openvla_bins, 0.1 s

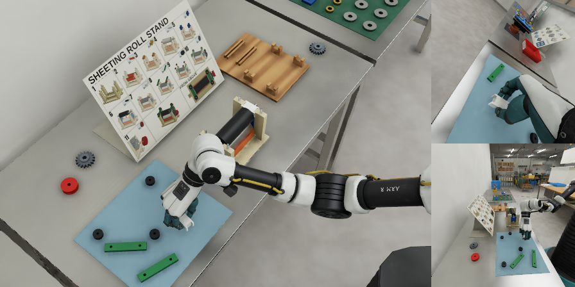R -83 197 1293, 2 56 83, -74 56 -36, 20, tips 15 29 124, 24 64 126, 6 64 125, -10 42 56, -22 42 51. Base. Camera 1233, 0 -57 -82

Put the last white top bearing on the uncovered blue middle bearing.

133 111 126 131 127 124 15 128 128 128 128 128 128 128 128 128 128 128 128 128 128 128 128 128 128
